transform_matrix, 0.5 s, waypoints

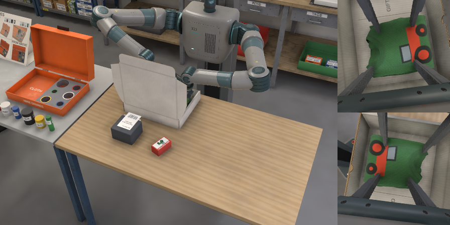R 467 -112 847, -4 26 -96, 100 1 -4, 88. L 490 11 826, -4 -26 -96, -100 1 3, 127. Base. Camera 1899 699 2183, -66 -35 -66, -45 89 -3
right matrix: 0.001 0.999 -0.038 0.467 0.965 0.009 0.261 -0.112 0.261 -0.037 -0.965 0.847; gripper: 0.088
left matrix: -0.003 -0.999 -0.036 0.490 -0.965 0.012 -0.263 0.011 0.263 0.034 -0.964 0.826; gripper: 0.127
base: 0.000 0.000 0.000

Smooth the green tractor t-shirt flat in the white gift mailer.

right matrix: 0.005 0.999 -0.039 0.470 0.965 0.005 0.262 -0.112 0.262 -0.039 -0.964 0.825; gripper: 0.092
left matrix: -0.002 -0.999 -0.034 0.490 -0.966 0.011 -0.258 0.011 0.258 0.032 -0.966 0.824; gripper: 0.128
